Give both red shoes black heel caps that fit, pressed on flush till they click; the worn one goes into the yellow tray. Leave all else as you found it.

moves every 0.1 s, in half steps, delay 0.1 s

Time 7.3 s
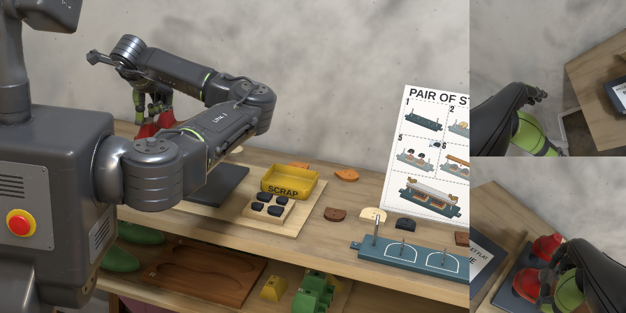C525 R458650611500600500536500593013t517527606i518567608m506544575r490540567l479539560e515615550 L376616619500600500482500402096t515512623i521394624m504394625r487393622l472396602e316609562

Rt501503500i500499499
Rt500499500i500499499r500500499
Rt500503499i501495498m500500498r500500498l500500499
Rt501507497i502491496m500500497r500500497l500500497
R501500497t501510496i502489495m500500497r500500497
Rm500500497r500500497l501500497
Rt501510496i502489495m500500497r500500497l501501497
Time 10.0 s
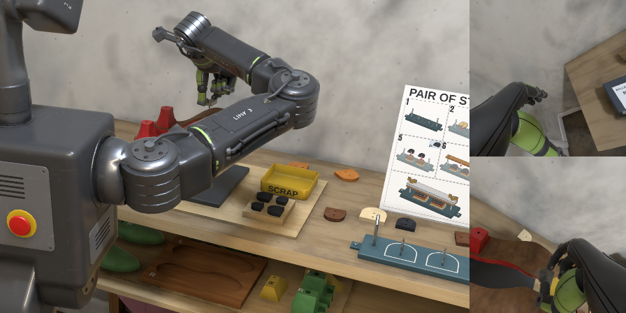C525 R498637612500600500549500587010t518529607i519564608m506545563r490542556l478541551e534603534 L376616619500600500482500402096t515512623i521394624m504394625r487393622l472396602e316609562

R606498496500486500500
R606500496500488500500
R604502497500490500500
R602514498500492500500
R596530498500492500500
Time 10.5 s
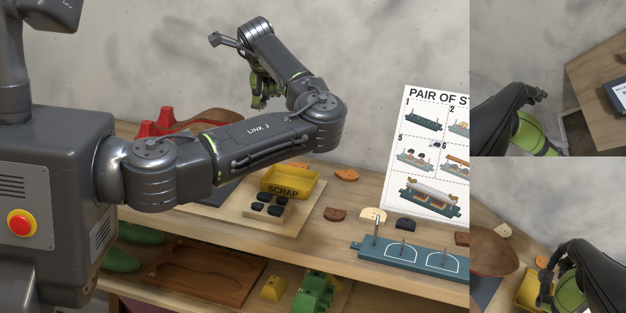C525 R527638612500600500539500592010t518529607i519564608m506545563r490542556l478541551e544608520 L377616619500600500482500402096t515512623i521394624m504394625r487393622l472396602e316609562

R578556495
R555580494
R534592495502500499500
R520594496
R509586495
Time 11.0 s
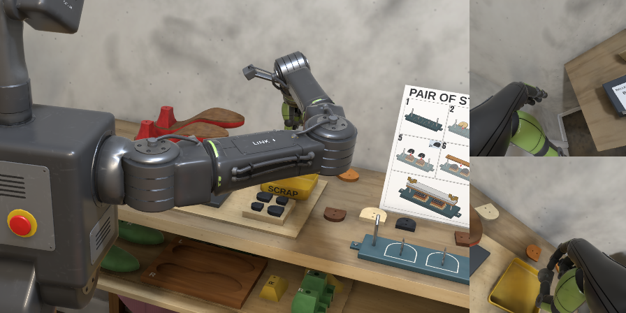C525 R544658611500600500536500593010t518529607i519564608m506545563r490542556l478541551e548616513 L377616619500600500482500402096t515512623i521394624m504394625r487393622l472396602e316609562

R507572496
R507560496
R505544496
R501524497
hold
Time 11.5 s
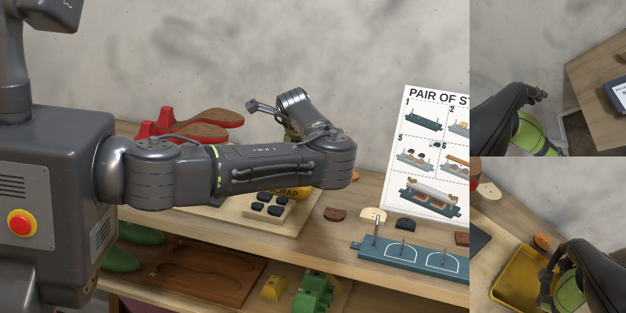C525 R546675611500600500536500593010t518529607i519564608m506545563r490542556l478541551e549623512 L377616619500600500482500402096t515512623i521394624m504394625r487393622l472396602e316609562

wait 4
R497496499
hold
hold
hold
R497512499
R500526500
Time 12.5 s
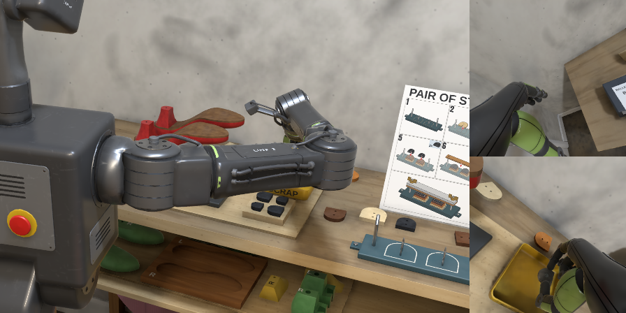C525 R546675611500600500536500593010t518529607i519564608m506545563r490542556l478541551e549623512 L377616619500600500482500402096t515512623i521394624m504394625r487393622l472396602e316609562

R500534500
R500532500
R500526500
R500518500t500508496i500491496r500501499
R499508498t500503499i500497499r500501500
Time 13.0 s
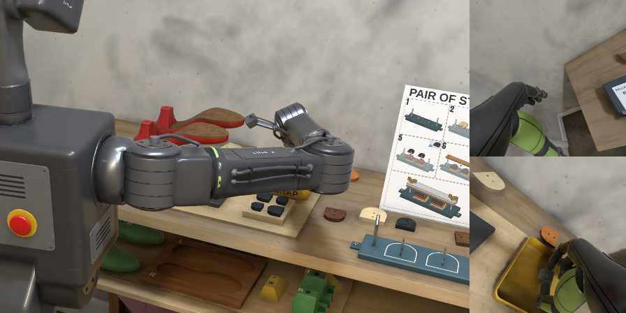C525 R546684611500600500536500593010t518529607i519564608m506545563r490542556l478541551e548626512 L377616619500600500482500402096t515512623i521394624m504394625r487393622l472396602e316609562

Rt500499500i500501500r500499500
R499498498t500496500i501503500r500499500
Ri501504500
Ri500504500m500500501r500500501
Rt499500500m500499505r500499504l500499504
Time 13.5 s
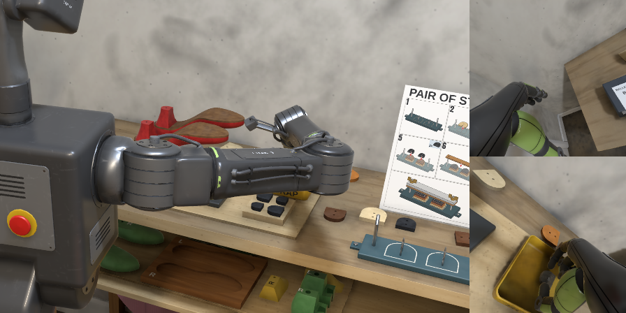C525 R546685611500600500536500593016t518525607i519567609m506545563r490541556l478541551e548626512 L377616619500600500482500402096t515512623i521394624m504394625r487393622l472396602e316609562

Ri499501500m500500506l500499503
Ri499500499m500500506r500499507l501497504
Rm500500506l501499504
Rm500499505r500500504l500499504
Rr500500502
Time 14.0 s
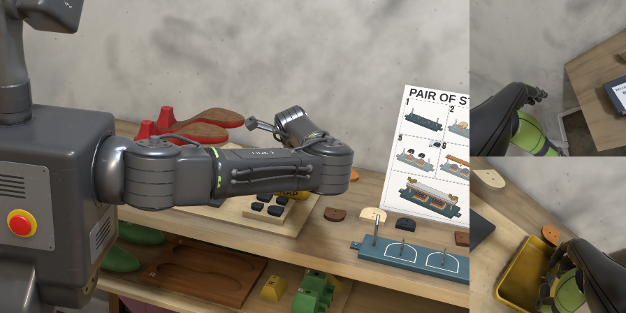C525 R546685611500600500536500593015t517526607i517568608m506544571r490540564l479539557e548627512 L377616619500600500482500402096t515512623i521394624m504394625r487393622l472396602e316609562

Rm500500502r500500502l500500502
R499494498
R497476499
R496456495502500499500t500498500i500502500
R486448477
R474448458504500499500
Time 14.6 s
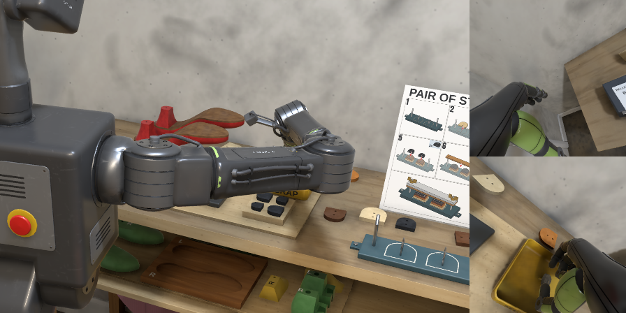C525 R545681611500600501536499593016t517525607i517569608m506544574r490540566l479539559e549625512 L377616619500600500482500402096t515512623i521394624m504394625r487393622l472396602e316609562

R458466436503500497500
R448486418503500497500
R443498411506500498500
R443500409506500498500
R448502418
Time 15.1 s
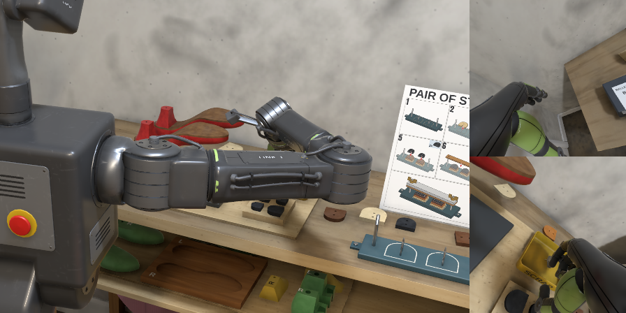C525 R534674593502600505536494593018t517524607i517570608m506544574r490540566l479539559e553622496 L377616618500600500482500402096t515512623i521394624m504394625r487393622l472396602e316609562

R454504431502500499500
R467514450
R479522467
R489514485
R496504495
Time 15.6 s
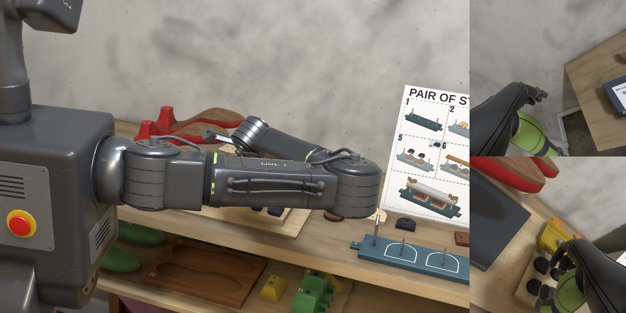C525 R524676577503600507536492593018t517524607i517570608m506544574r490540566l479539559e555622486 L377616619500600500482500402096t515512623i521394624m504394625r487393622l472396602e316609562

hold
hold
R501510496
R501524496
R501530496
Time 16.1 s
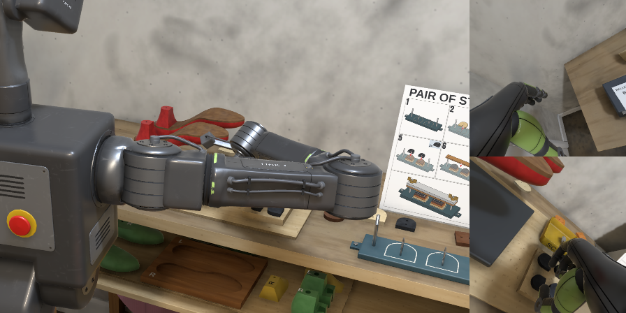C525 R524679576503600507536492593018t517524607i517570608m506544574r490540566l479539559e555622485 L377616619500600500482500402096t515512623i521394624m504394625r487393622l472396602e316609562

R499528496
R499520496
R499514498502500499500
hold
hold
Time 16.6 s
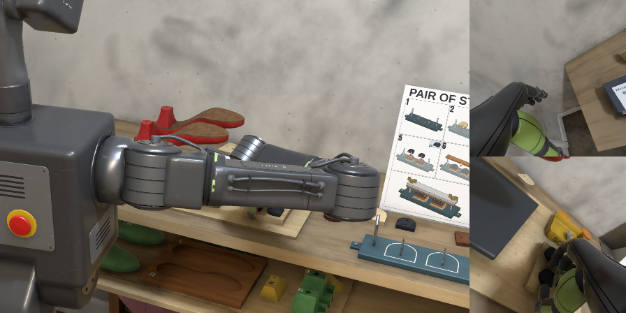C525 R524685576503600508536492593018t517524607i517570607m506544574r490540566l479539559e555624486 L377616619500600500482500402096t515512623i521394624m504394625r487393622l472396602e316609562

Ri499501500
Rt500505499i500495500
Rt500505500
hold
Rt500501500i500495500
R499498498t500497500
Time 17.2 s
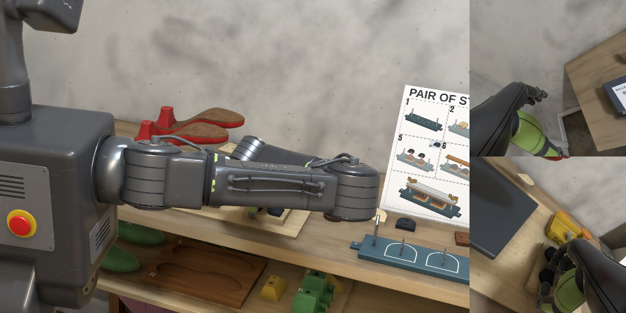C525 R524685576503600508536492593012t517528607i517566607m506544574r490540566l479539559e554624486 L377616619500600500482500402096t515512623i521394624m504394625r487393622l472396602e316609562

Ri501495500
Rt500501499i500499499
Rt501505498i501497498m500500498r500500498l500500498
Rt501508497i501495497m500500497r500500497l501500497
Rm500500497
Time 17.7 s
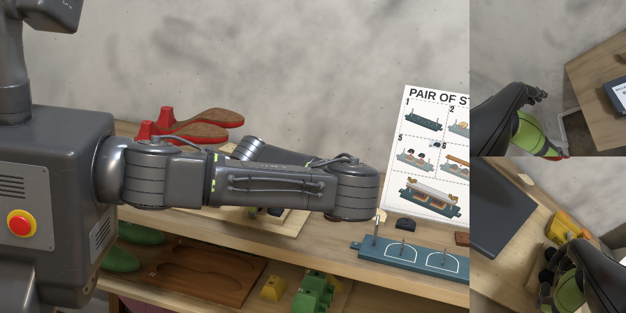C525 R524685576503600508536492593011t517527606i518563607m506544573r490540565l478539559e554624486 L377616619500600500482500402096t515512623i521394624m504394625r487393622l472396602e316609562

Rt500506498i501492497m500500497r500500497l501501497
Rm500500497r500500497
Ri501493497m500500497l500500498
Rm500500497r500500497l500500498
hold
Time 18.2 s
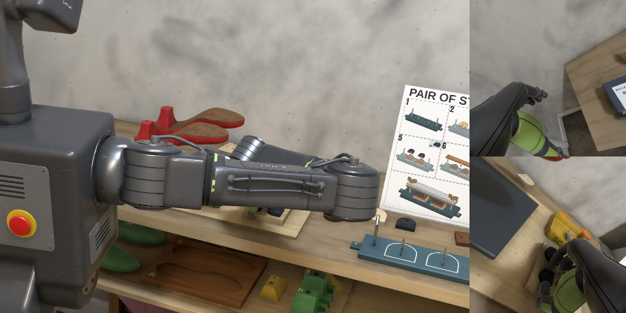C525 R524685576503600508536492593010t518528607i518564608m506544568r490540561l479540555e555624486 L377616619500600500482500402096t515512623i521394624m504394625r487393622l472396602e316609562

R499494498i501492497m500500497r500500497l500501498
R499484498
R500468500m500500497r500501498l500501498
R500454500
R497440499
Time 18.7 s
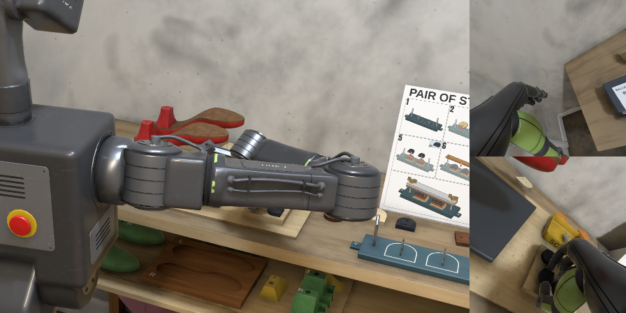C525 R524681576503600508536492593010t518528607i518563608m506544564r491541557l479541552e555623485 L377616619500600500482500402096t515512623i521394624m504394625r487393622l472396602e316609562

R494428500m500501499r499501499l500501499e502480499
R492416501
R488406502
R484402503r500502499
R479400507
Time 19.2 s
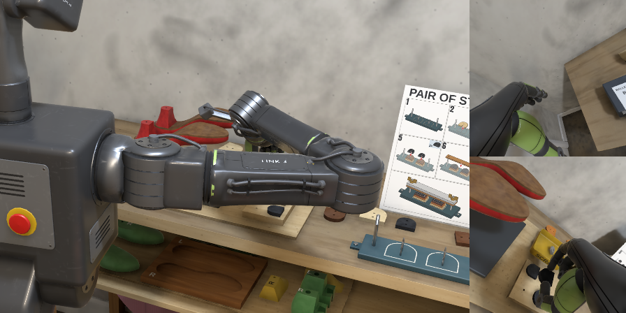C525 R522660577503600508536492593011t518528607i518563608m506545563r490542556l478542551e555619485 L377617619499600500482500402096t515512623i521394624m504394625r487393622l472396602e316609562

R467406515
R451416525e488472571
R435436534e481466584
R421458543
R414480547
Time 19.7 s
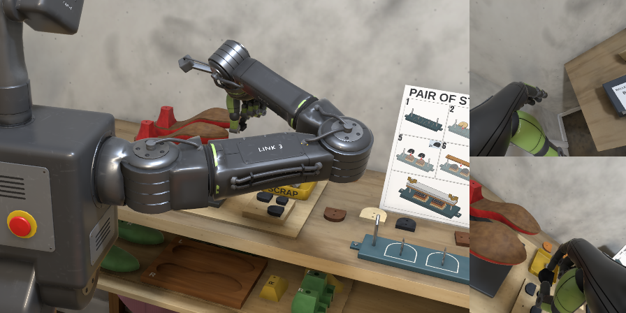C525 R510639583503600508536492593011t518528607i518563608m506545563r490543556l478542551e552613501 L377616619500600500482500402096t515512623i521394624m504394625r487393622l472396602e316610562

R411492548501500502500
R413498548
R413498548
R411498548
R411498548
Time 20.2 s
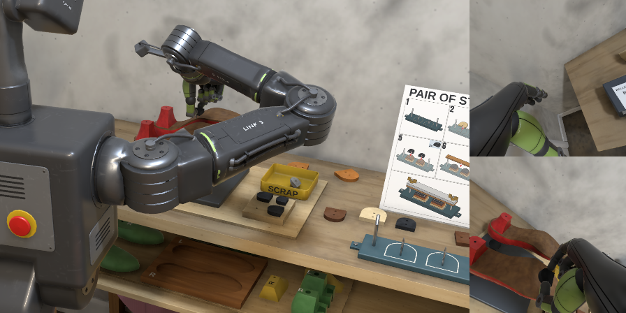C525 R486637597503600507536492593011t518528607i518563608m506545563r490543556l478542551e540608527 L376616619500600500482500402096t515512623i521394624m504394625r487393622l472396602e316609562

R416500545
R421500543
R430504536
R442510528
R456514519
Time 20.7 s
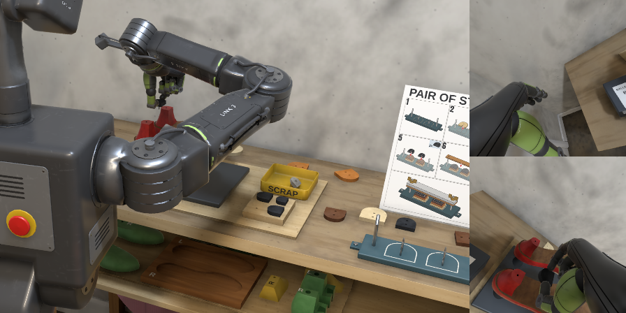C525 R464638609503600507536492593011t518528607i518563608m506545563r490543556l478542551e522606545 L376617619500600500482500402096t515512623i521394624m504394625r487393622l472396602e316609562

R468514513t499506497i502492496
R481510506
hold
hold
hold
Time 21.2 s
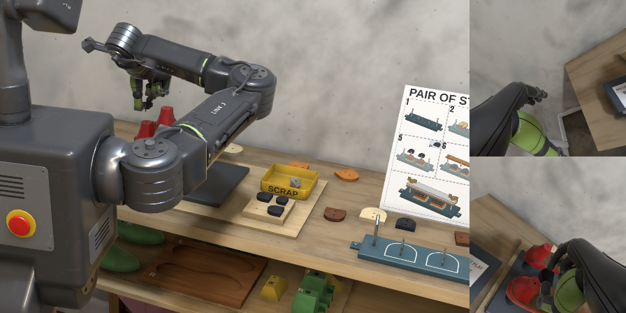C525 R458641612503600507536492593010t517529607i518564608m506545563r490543556l478542551e515606550 L376616619500600500482500402096t515512623i521394624m504394625r487393622l472396602e316609562

R501498497
hold
R503500497
hold
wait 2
R501506496501504502500
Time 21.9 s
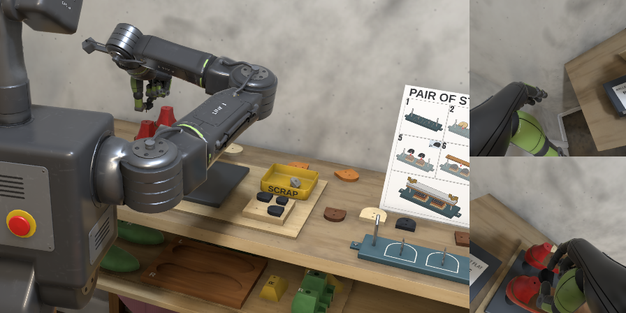C525 R458641612503600508536492593010t517529607i518564608m506545563r490543556l478542551e516607549 L376616619500600500482500402096t515512623i521394624m504394625r487393622l472396602e316609562

R497514492503506501500
R497518492504506501500
R499516496504506501500
R501512497
R504508499
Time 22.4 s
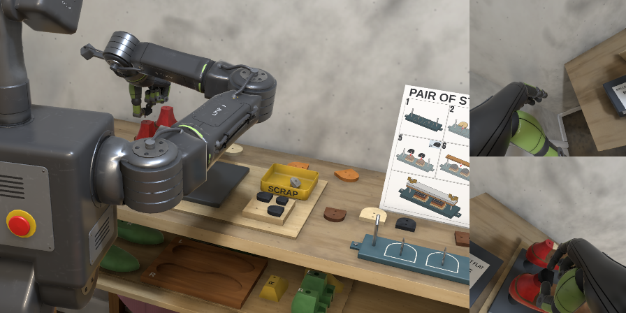C525 R457645611502599510540490591010t517529607i518564608m506545563r490543556l478542551e515609550 L376616619500600500482500402096t515512623i521394624m504394625r487393622l472396602e316609562

R506506500
R506506500
R504504499
R501504497
hold
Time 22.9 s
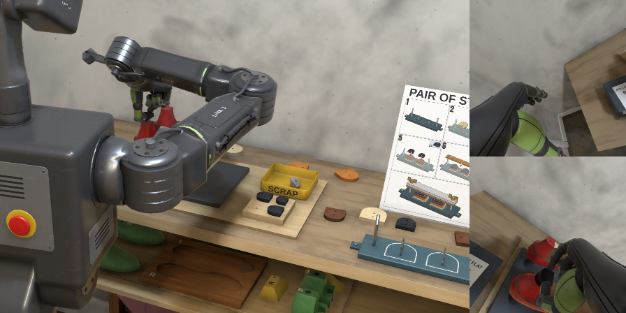C525 R458647611502599510541490591010t517529607i518564608m506545563r490543556l478542551e516610550 L376616619500600500482500402096t515512623i521394624m504394625r487393622l472396602e316609562

hold
hold
Rt500509495i501489494
R501500497t501510495i502488494
Ri502487494
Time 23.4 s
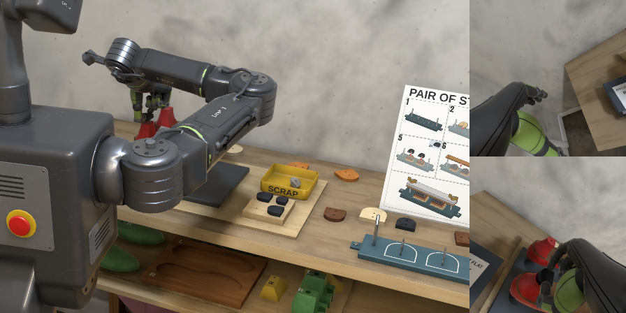C525 R458648611502599510540490591011t517529607i518564608m506545563r490543556l478542551e516610550 L376616619500600500482500402096t515512623i521394624m504394625r487393622l472396602e316609562

R501500497
hold
R501500497
hold
hold
R501502497
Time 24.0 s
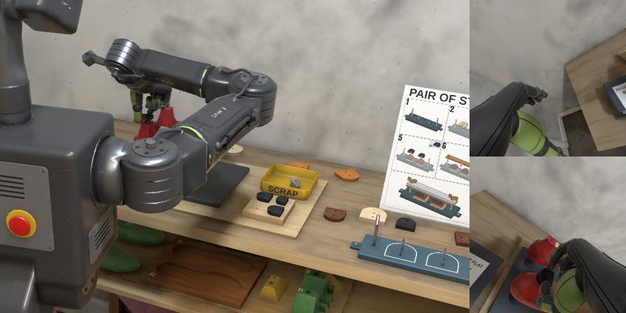C525 R458648611502599510540490591010t517529607i518564608m506545563r490543556l478542551e516610550 L376616619500600500482500402096t515512623i521394624m504394625r487393622l472396602e316609562

R501506497
R501510497
R501512497
R501512497
R501518497
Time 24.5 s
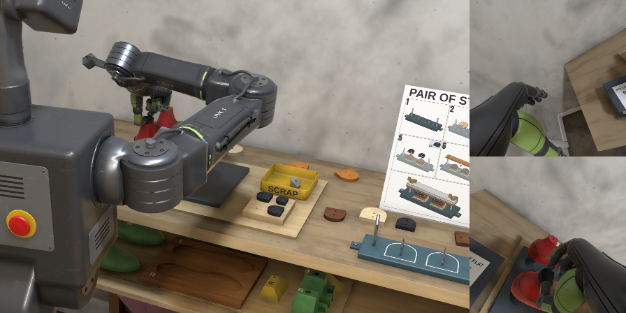C525 R458650611502599510540490591011t517529607i518564608m506545563r490543556l478542551e516611550 L376616619500600500482500402096t515512623i521394624m504394625r487393622l472396602e316609562

R501520497
R502522499
hold
hold
hold
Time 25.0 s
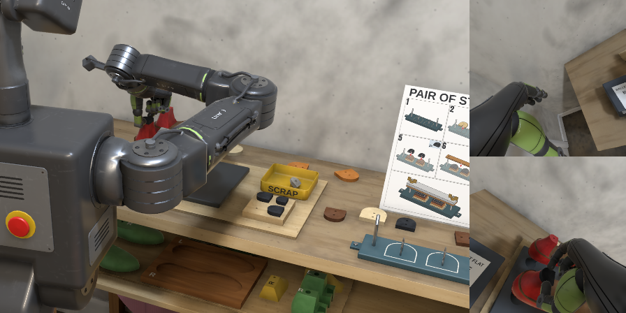C525 R458651611502599511541489591011t517529606i518565608m506545563r490543556l478542551e516612550 L376616618500600501482500402096t515512623i521394624m504394625r487393622l472396602e316610562

R502510499
R502502499i502488494
R501496497
R501490497
R501486497
R501484497i500489495
